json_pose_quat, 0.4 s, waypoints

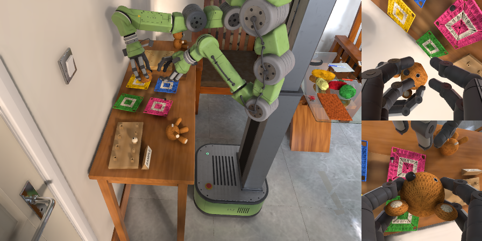R 500 21 983, -33 32 -89, 1 94 34, 47, tips 19 -30 146, 18 33 146, -18 32 145, -18 -30 145. L 412 23 996, 71 -20 -67, -31 77 -56, 22, tips 19 19 147, 18 -19 147, -18 -19 146, -18 19 147. Base. Camera 301 984 1643, 2 -72 -70, -100 -5 2
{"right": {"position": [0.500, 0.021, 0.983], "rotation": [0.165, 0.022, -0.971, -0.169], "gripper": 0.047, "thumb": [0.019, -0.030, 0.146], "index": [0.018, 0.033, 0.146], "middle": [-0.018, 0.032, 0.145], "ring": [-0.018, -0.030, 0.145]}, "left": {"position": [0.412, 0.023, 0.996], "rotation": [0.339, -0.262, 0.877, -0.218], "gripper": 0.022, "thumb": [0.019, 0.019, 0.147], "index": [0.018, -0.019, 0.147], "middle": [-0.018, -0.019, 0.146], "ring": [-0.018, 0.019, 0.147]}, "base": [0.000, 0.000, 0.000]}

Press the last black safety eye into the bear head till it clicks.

{"right": {"position": [0.499, 0.021, 0.983], "gripper": 0.033, "thumb": [0.018, 0.015, 0.118], "index": [0.025, -0.029, 0.106], "middle": [-0.011, -0.029, 0.107], "ring": [-0.011, 0.029, 0.103]}, "left": {"position": [0.393, 0.005, 0.947], "rotation": [0.434, -0.090, 0.889, -0.111], "index": [0.018, -0.019, 0.146]}}
